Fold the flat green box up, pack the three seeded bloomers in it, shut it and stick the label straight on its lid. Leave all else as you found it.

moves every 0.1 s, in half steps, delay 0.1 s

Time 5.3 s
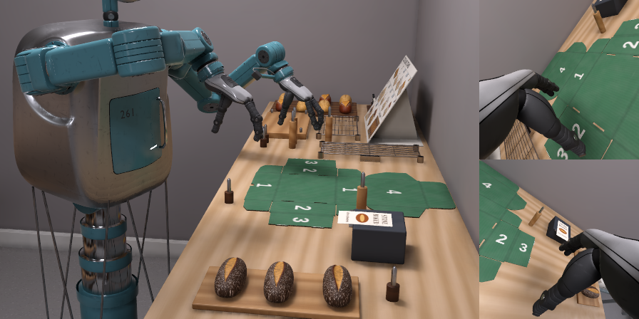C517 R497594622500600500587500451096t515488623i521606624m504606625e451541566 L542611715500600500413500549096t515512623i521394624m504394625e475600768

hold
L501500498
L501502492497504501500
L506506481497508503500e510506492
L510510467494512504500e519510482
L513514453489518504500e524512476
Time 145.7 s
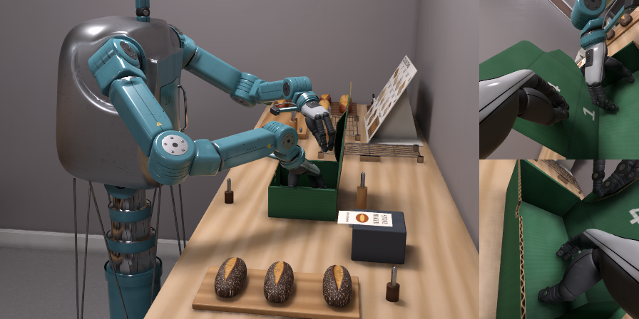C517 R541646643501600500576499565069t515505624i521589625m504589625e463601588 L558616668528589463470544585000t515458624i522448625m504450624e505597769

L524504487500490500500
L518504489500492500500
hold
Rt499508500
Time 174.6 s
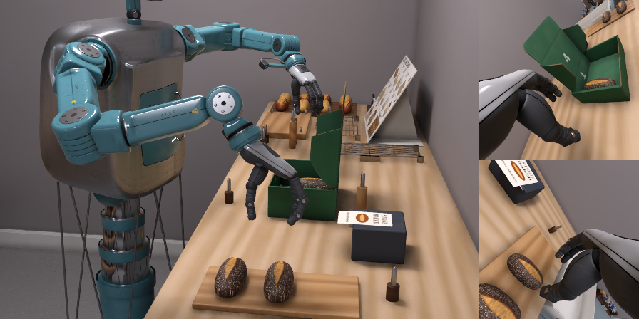C517 R515617529490596474599506484058t515510624i521583625m504583625e426580551 L547601716509598485451518585070t515496624i521411625m504411625e487556800

R510552498498500499500
R505524502
hold
hold
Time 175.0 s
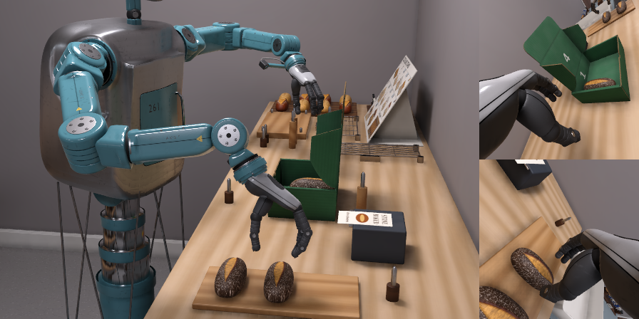C517 R517626528490596473598506483058t515510624i521583625m504583625e426583552 L547601716509598485451518585070t515496624i521411625m504411625e487556800

hold
R504510502t500495500i500506500m500506500
R508522501500498500500t500493500i500507500m500507500
R511534500t500494500
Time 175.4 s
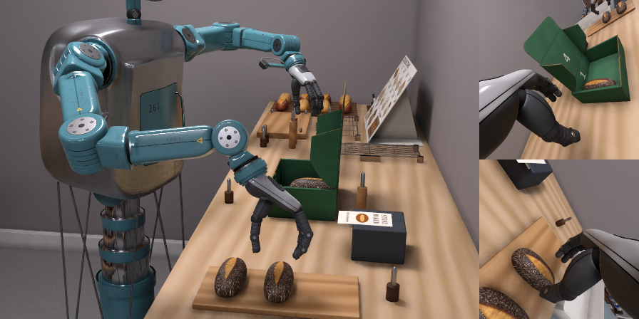C517 R518628529490596473599506484067t515506624i521588626m504588625e427584552 L547601716509598485451518585070t515496624i521411625m504411625e487556800

R509540500
R504544500
R502544501
R499536502
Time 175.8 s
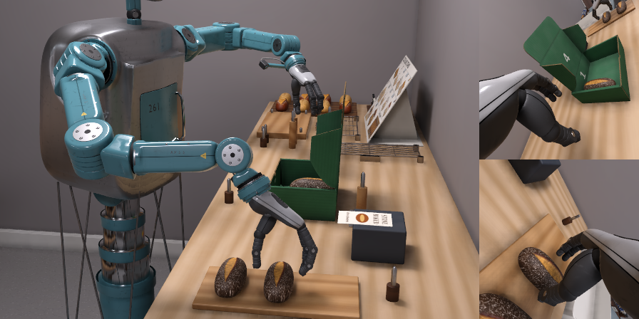C517 R519637529490596473599506484072t515503624i521590626m504590625e428587554 L547601716509598485451518585070t515496624i521411625m504411625e487556800

R500526500
R500514500
hold
hold
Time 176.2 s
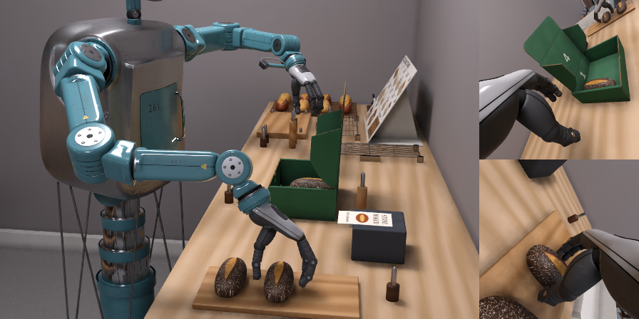C517 R519641529490596473599506484072t515503624i521590626m504590625e429588555 L547601716509598485451518585070t515496624i521411625m504411625e487556800

hold
Rt500506500i500495500m500494500
Rt500512500i500489500m500489500
Rt500513500i500489500m500488500
Rt500511500i500488500m500488500
Rt500510500i500489500m500489500
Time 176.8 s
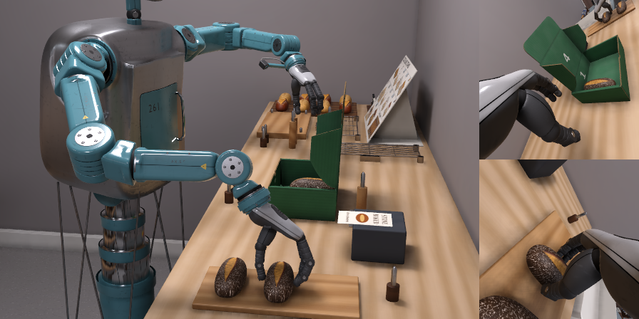C517 R519641529490596473599506484047t515515624i521578626m504577626e428588555 L547601716509598485451518585070t515496624i521411625m504411625e487556800

Rt500509500i500494500m500495500
Rt500503500i500494500m500495500
Rt500504500
Rt500502499i500497499m500498499
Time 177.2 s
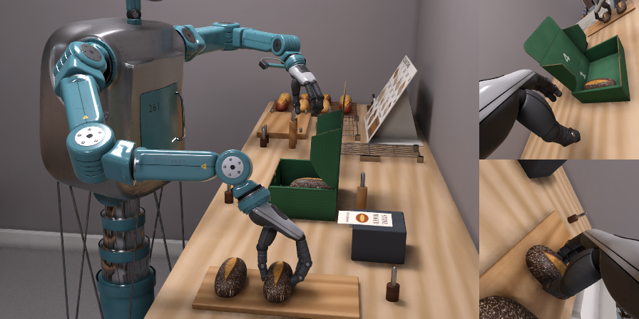C517 R519641529490596473599505484038t515519625i521571626m504571626e429588555 L547601716509598485451518585070t515496624i521411625m504411625e487556800

Rt500505499i500497499m500498499
Rt500505499i500497499m500498499
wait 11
R500484500
R500456500
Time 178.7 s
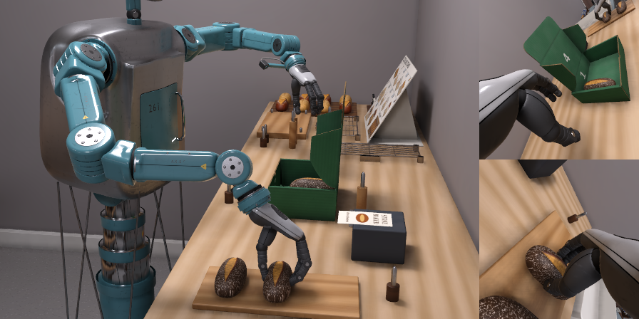C517 R519641529490596473599506484035t515521624i521570625m504571625e428588555 L547601716509598485451518585070t515496624i521411625m504411625e487556800

R500424500
R500398500
R500384504e503454484
R500382513e507454485
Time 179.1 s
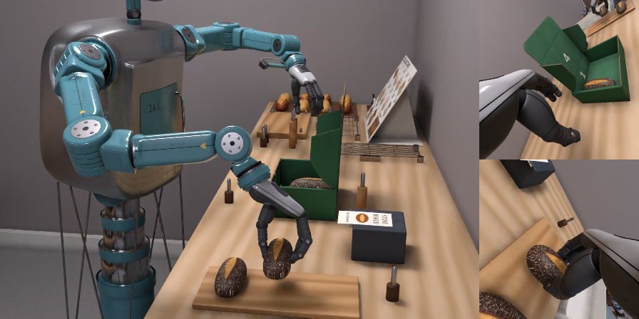C517 R519623529491596473599505484035t515521624i521570625m504571625e428581552 L547601716509598485451518585070t515496624i521411625m504411625e487556800

R501400538499490502500e507464490
R503428572498472504500
R502458597498460505500
R502482611498456505500
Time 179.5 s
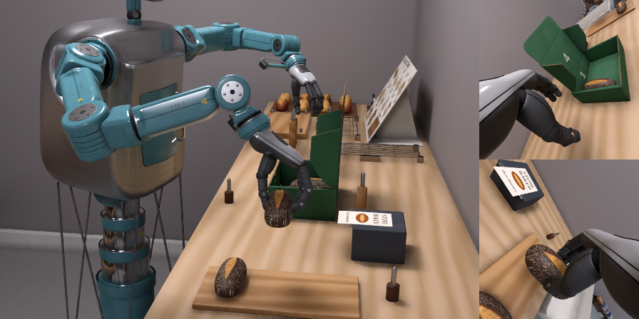C517 R519604540493595471600507498034t515521624i521570625m504571625e430575550 L547601716509598485451518585070t515496624i521411625m504411625e487556800

R502496617498454505500
R503502620499456506500
R503502620500456504500
R501500619498456504500
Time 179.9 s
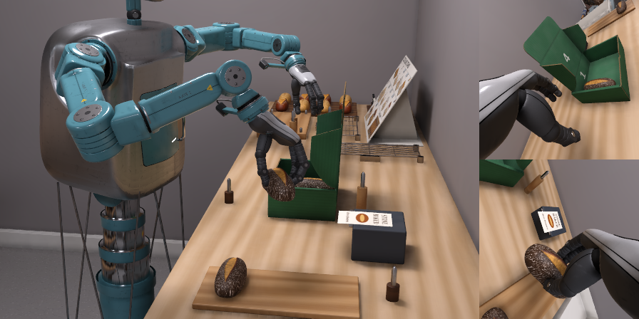C517 R520603565500595468595511530034t515521624i521570625m504571625e434577552 L547601716509598485451518585070t515496624i521411625m504411625e487556800

R499500618498456505500
R497500617498458505500
R493502618498458505500
R491502617498456505500e546502525
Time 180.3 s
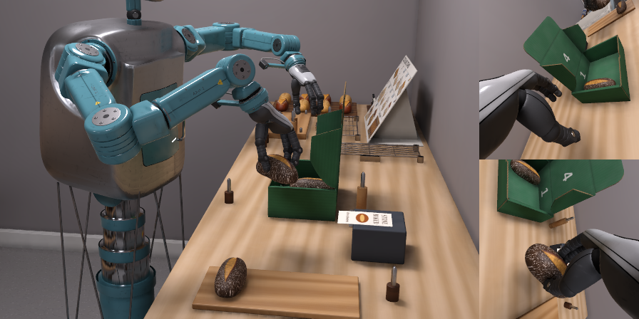C517 R519603590507594467580515558034t515521624i521570625m504571625e442580557 L547601716509598485451518585070t515496624i521411625m504411625e487556800

R495506618500456504500
R500514616500458504500
R507522615498458505500
R513528611498458505500
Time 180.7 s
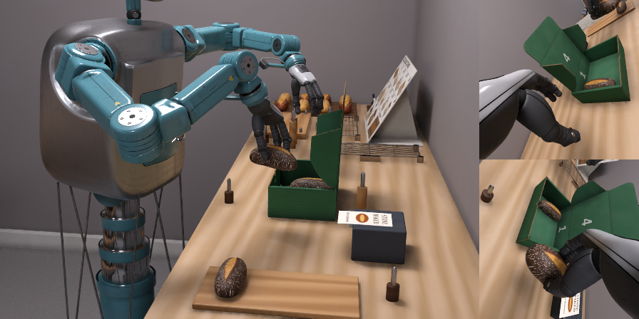C517 R518606615514594469557518580034t515521624i521570625m504571625e454581565 L547601716509598485451518585070t515496624i521411625m504411625e487556800

R514528599498462504500
R512524576499470502500
R507514547499482502500
R502506519502492501500
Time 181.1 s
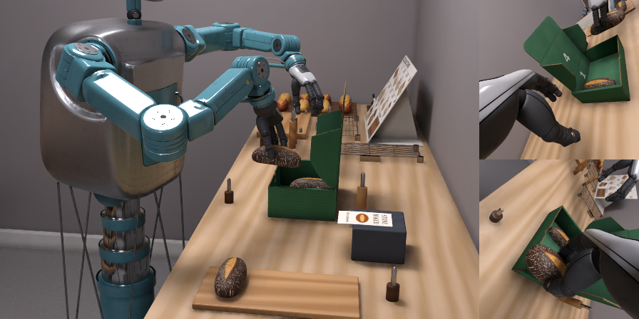C517 R521611634519594471534521591034t515521624i521570625m504571625e463583575 L547601716509598485451518585070t515496624i521411625m504411625e487556800

hold
hold
R500500500
R506504505500498500500
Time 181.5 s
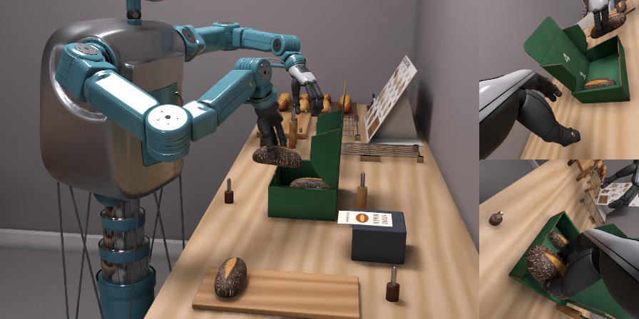C517 R521611635520594472533521592034t515521624i521570625m504571625e463583575 L547601716509598485451518585070t515496624i521411625m504411625e487556800

R518512513500492500500
R531520519500484500500
R542526523500478500500
R550530521500480500500
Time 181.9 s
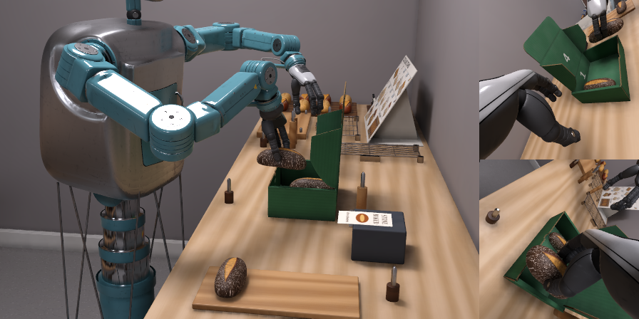C517 R526615639521594474525521595034t515521624i521570625m504571625e466584580 L547601716509598485451518585070t515496624i521411625m504411625e487556800

R553534513500486500500
R551538503
R547544497499498497500
R535552496
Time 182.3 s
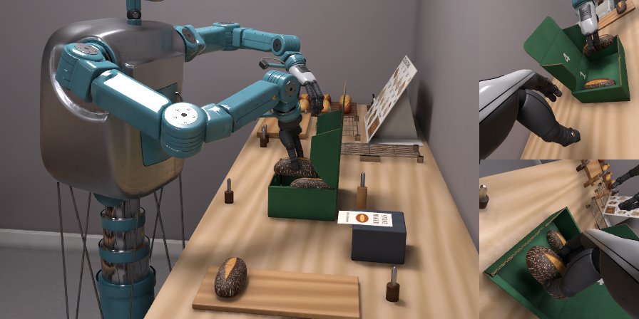C517 R537622641523594476516521596034t515521624i521570625m504571625e470585588 L547601716509598485451518585070t515496624i521411625m504411625e487556800

R521558497
R510564498
R504566500
R502556501
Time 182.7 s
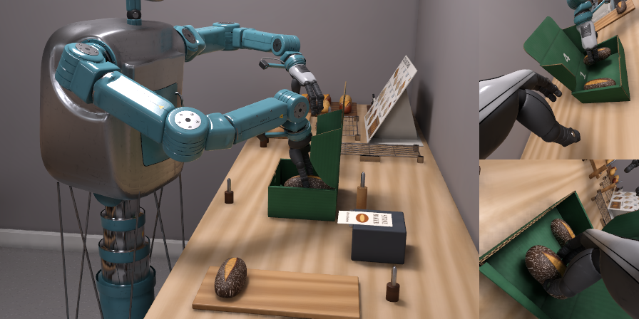C517 R542636640524594475516521596034t515521624i521570625m504571625e469590591 L547601716509598485451518585070t515496624i521411625m504411625e487556800

R500536500
R501520498
R498518499
R500514500
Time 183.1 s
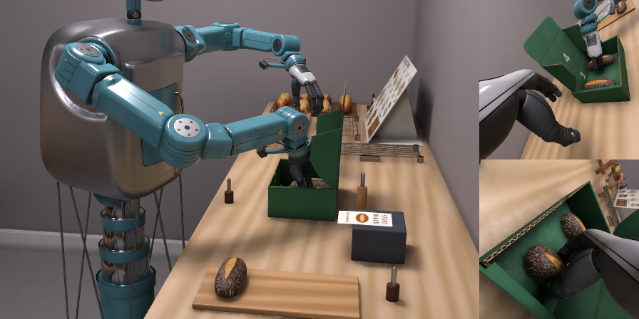C517 R542643640524594476517521596034t515521624i521570625m504571625e468593592 L547601716509598485451518585070t515496624i521411625m504411625e487556800

hold
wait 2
Rt500502500i500501500m500501500
Rt500497500i500506500m500506500
Rt500491500i500512500m500511500
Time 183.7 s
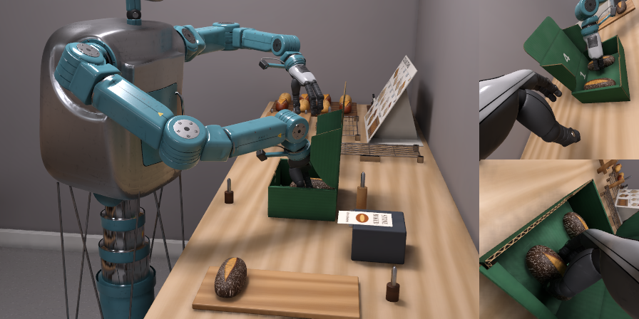C517 R542644640525594476517521596034t515521624i521570625m504571625e468593592 L547601716509598485451518585070t515496624i521411625m504411625e487556800

Rt500490500i500512500m500511500
R500502500t500492500i500511501
Rt500496500i500510501
Ri500510500
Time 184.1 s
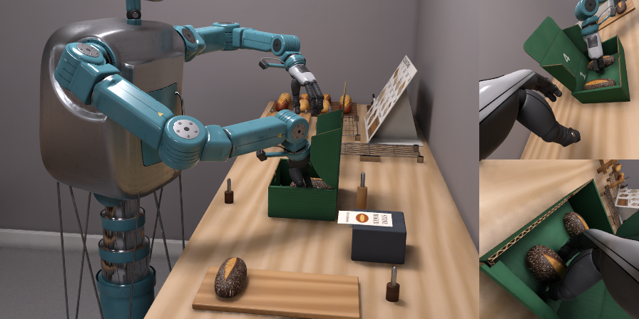C517 R542644640525594476517521596055t515511624i521578625m504582625e468593592 L547601716509598485451518585070t515496624i521411625m504411625e487556800

hold
Ri501510500
hold
Ri501509500
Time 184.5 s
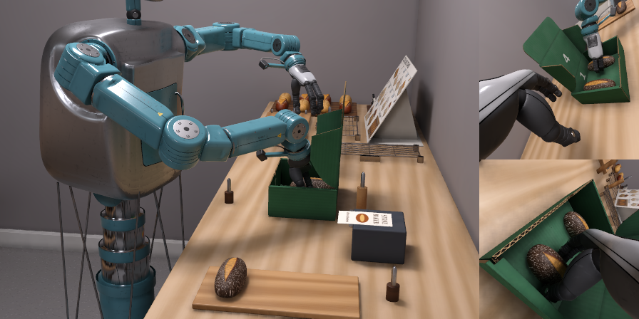C517 R542644640525594476517520596057t515510624i521582625m504583625e468593592 L547601716509598485451518585070t515496624i521411625m504411625e487556800

hold
Ri501508500
hold
R497490501
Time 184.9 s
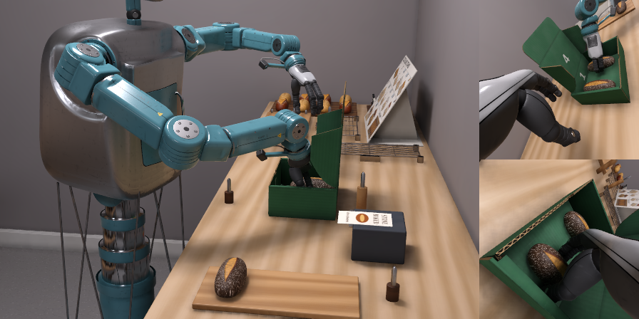C517 R542644640525594476517520596059t515510624i521584625m504583625e468593592 L547601716509598485451518585070t515496624i521411625m504411625e487556800

R495462502i502507500
R488426503i501500500
R474402504i500494500e504460471
R454400503e498460462
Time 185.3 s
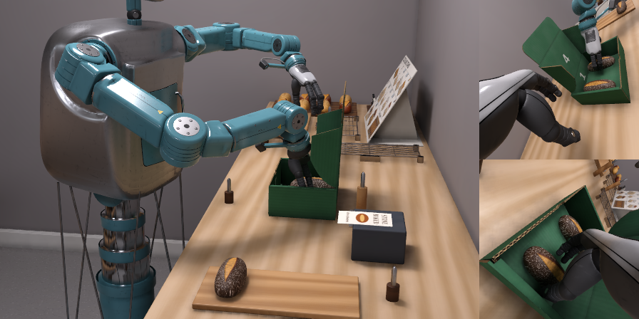C517 R540633641525594476517521596061t515510624i522589625m504583625e469588588 L547601716509598485451518585070t515496624i521411625m504411625e487556800

R431412502499504502500i499496500
R422426484501516503500i499498500
R428436454502532501500
R442448425503542499500
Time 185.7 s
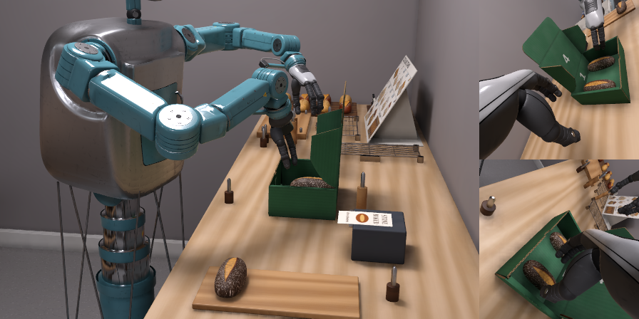C517 R526615638523594474524521595059t515510624i521584625m504583625e464583577 L547601716509598484451518585070t515496624i521411625m504411625e487556800

R454458407504546495500
R461466397505548494500
R466472392503546493500
R467478388502544495500
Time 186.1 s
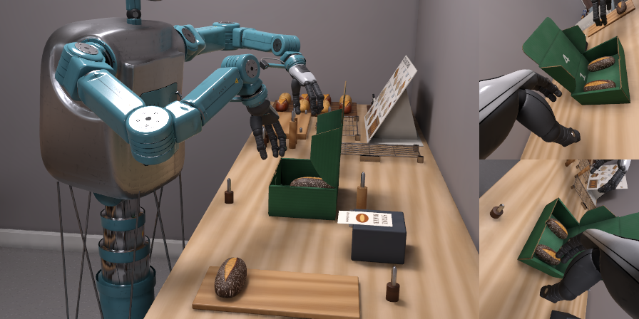C517 R516606618517594470556516582058t515510624i521583625m504583625e449582562 L547601716509598484451518585070t515496624i521411625m504411625e487556800

R467486388505544494500
R467492388505544494500
R467498388503544493500
R467500388503544493500
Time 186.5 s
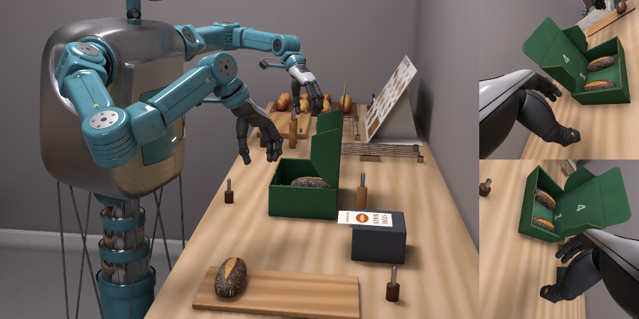C517 R509603594512594469580510560058t515510624i521583625m504583625e430579552 L547601716509598484451518585070t515496624i521411625m504411625e487556800

R465500388503544493500
R466502386503544493500
R465504388503544493500
R467506388503546493500
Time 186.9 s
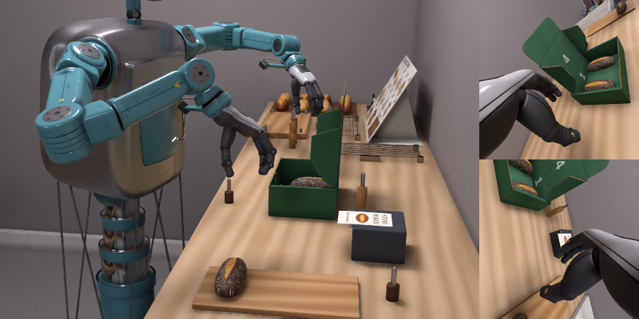C517 R501603570507595469595503531058t515510624i521583625m504583625e411574547 L547601716509598484451518585070t515496624i521411625m504411625e487556800

R467510388503546493500
R468518391506544492500
R469526394504546491500
R479548411503538493500
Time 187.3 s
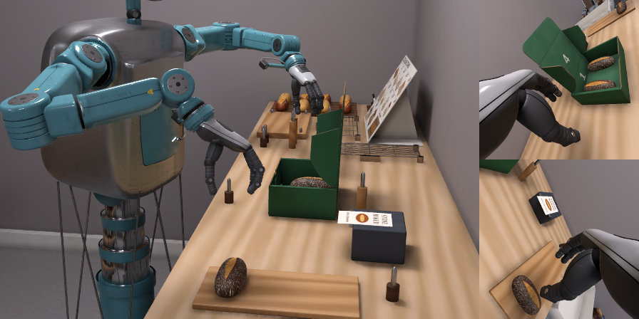C517 R494606546502596471600497497058t515510624i521583625m504583625e398568546 L547601716509598485451518585070t515496624i521411625m504411625e487556800

R493578438502522496500
R503588464
R508576486e510522502
R508548497
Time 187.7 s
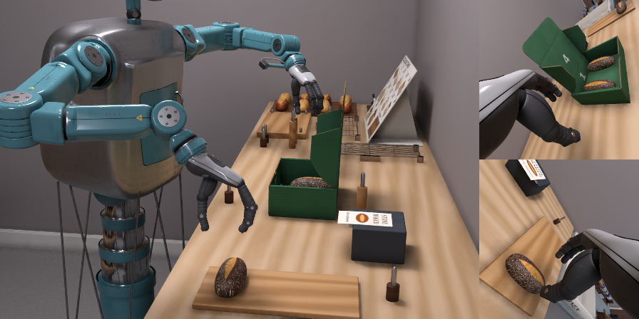C517 R493622534500596472598495483058t515510624i521583625m504583625e397571547 L548601716509598485451518585070t515496624i521411625m504411625e487556800

R504520502
hold
hold
R500500500
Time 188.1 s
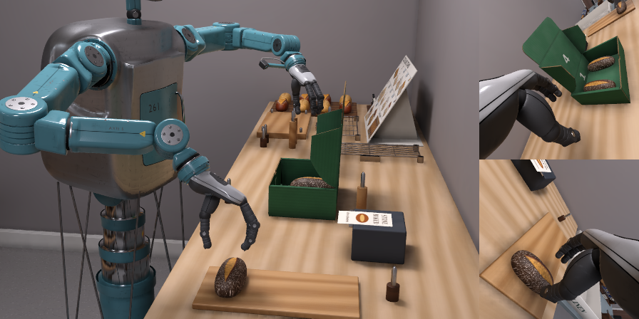C517 R494626534500596472598495483058t515510624i521583625m504583625e398572547 L547601716509598485451518585070t515496624i521411625m504411625e487556800

R503506499500502500500t500495500i500506500m500506500
R508516497t500494500i500507500m500507500
R511528496500502500500m500506500
R511538496
R507542499
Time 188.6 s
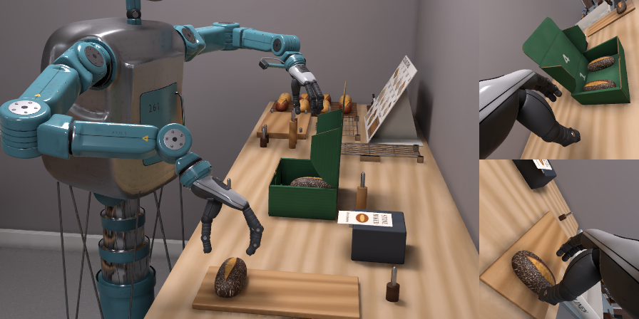C517 R495630533500596472598495482070t515504624i521590625m504590625e400576548 L547601716509598485451518585070t515496624i521411625m504411625e487556800

R503544499
R500540500
R500532500
R500520500
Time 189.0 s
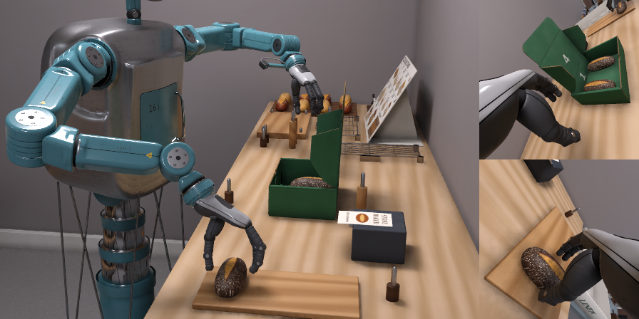C517 R496639533500596472598495482071t515504624i521590625m504590625e401580549 L547601716509598485451518585070t515496624i521411625m504411625e487556800

hold
hold
hold
Rt500506500i500494500m500494500
Rt500511500i500488500m500489500
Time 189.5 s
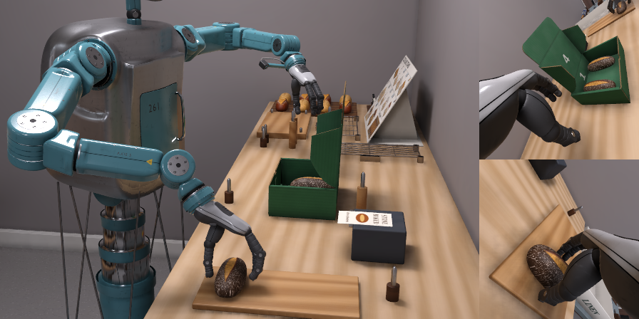C517 R496641533500596472598495482071t515504624i521590625m504590625e401580549 L547601716509598485451518585070t515496624i521411625m504411625e487556800

Rt500512500i500487500m500488500
Rt500511500i500488500m500488500
Rt500510500i500490500m500489500
Rt500509500i500495500m500495500
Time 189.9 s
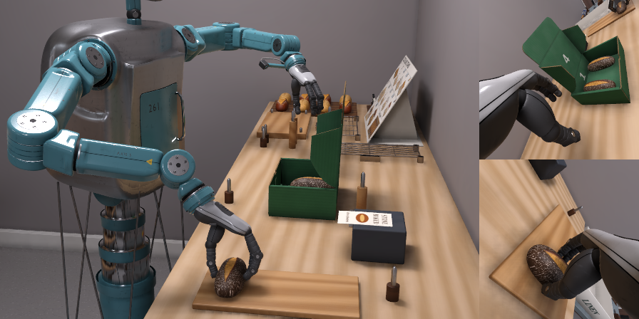C517 R496641533500596472598495482044t515516625i521576625m504576625e401580549 L547601716509598485451518585070t515496624i521411625m504411625e487556800

Rt500503500i500495500m500495500
Rt500505500
Rt500503499i500498499m500499499
Rt501505499i500498499m500499499
Rt501505499i500497500m500498500
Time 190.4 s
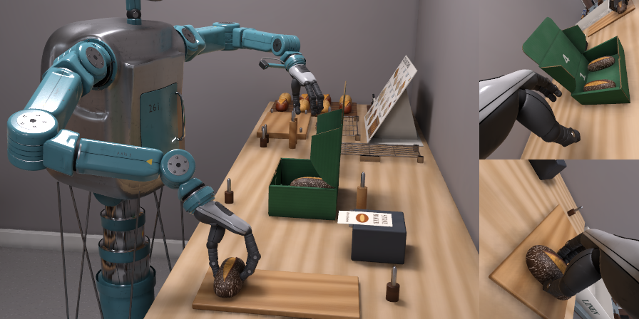C517 R496641533500596472598495482037t515520625i521572625m504572625e401580549 L547601716509598485451518585070t515496624i521411625m504411625e487556800

Ri500497500
hold
hold
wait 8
R500484500
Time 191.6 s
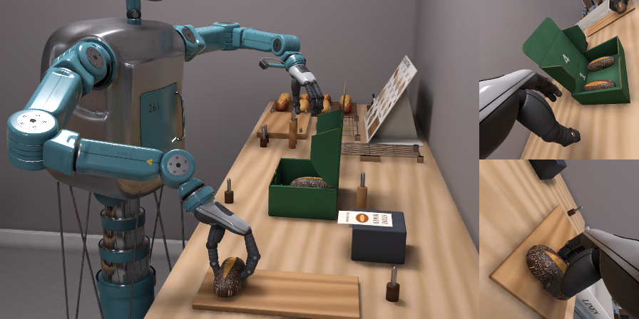C517 R496641533500596472598495482035t515521624i521571625m504571626e401580549 L547601716509598485451518585070t515496624i521411625m504411625e487556800

R500456500
R500422500
R502394501
R502382505
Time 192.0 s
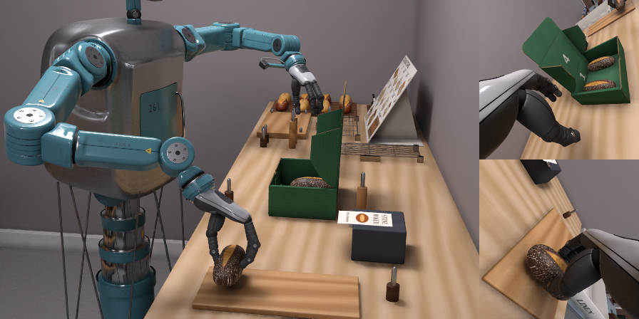C517 R496629533500596472598495482034t516521624i521571625m504571626e400574547 L547601716509598485451518585070t515496624i521411625m504411625e487556800

R504382515
R509400539500492500500
R517430574499474502500
R523460600499462502500
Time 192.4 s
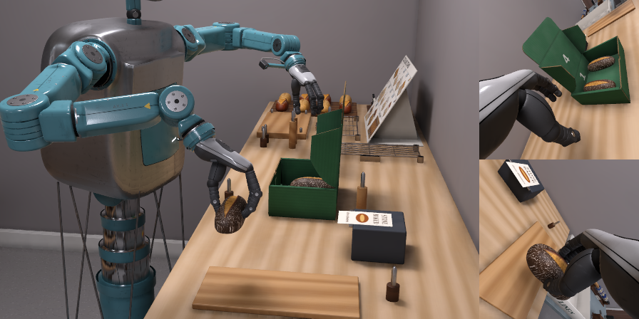C517 R497607539501596472599495487034t516521624i521571625m504571626e402570546 L547601716509598485451518585070t515496624i521411625m504411625e487556800

R526484613499458502500
R527498615499460502500e543518502
R528500616499460502500
R528500616501460503500
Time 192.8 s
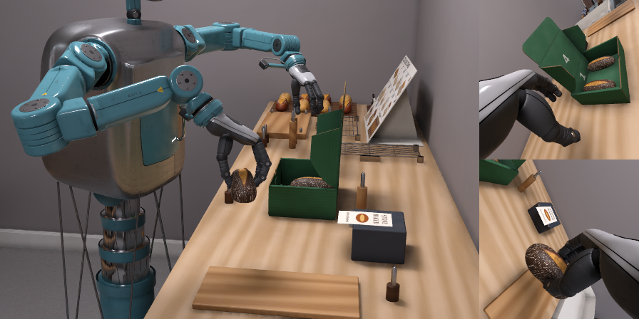C517 R503603563509596472599496517034t516521624i521571625m504571626e411574547 L547601716509598485451518585070t515496624i521411625m504411625e487556800

R528500616501460503500
R527500615500460500500
R527500615500460500500
R528500616499460502500
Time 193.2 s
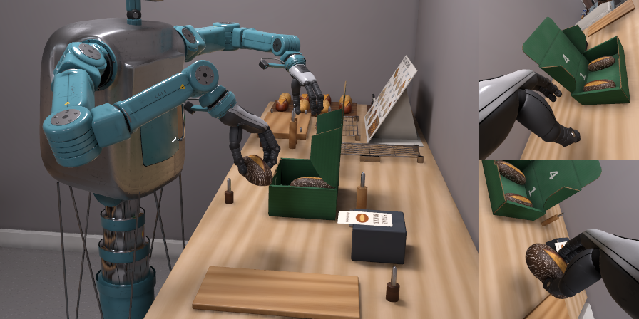C517 R509603589516596475589497545034t516521624i521571625m504571626e426581551 L547601716509598485451518585070t515496624i521411625m504411625e487556800

R528500616499460502500
R527500615501460503500
R527500615502460501500
R528504614500462500500
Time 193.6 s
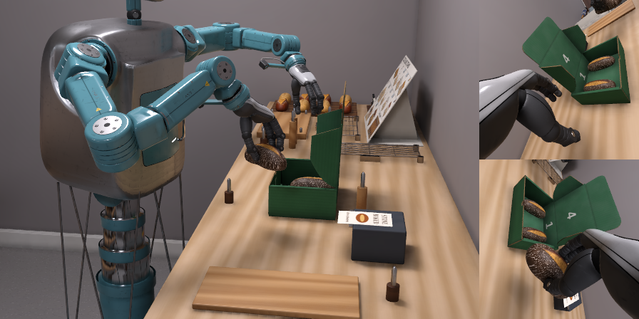C517 R515603614520596480572499569034t516521624i521571625m504571626e444584560 L547601716509598485451518585070t515496624i521411625m504411625e487556800

R528512614500462500500
R528522614499460502500
R527528611499460502500
R524530597500466500500
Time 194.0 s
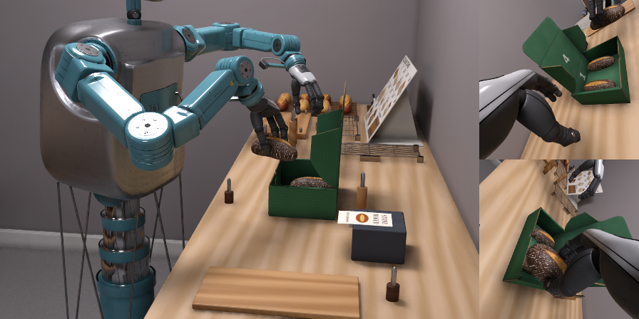C517 R521607638524596486549500587034t516522624i521571625m504571626e459587573 L547601716509598485451518585070t515496624i521411625m504411625e487556800

R519524574502474501500
R510516546502484501500
R504506520
hold
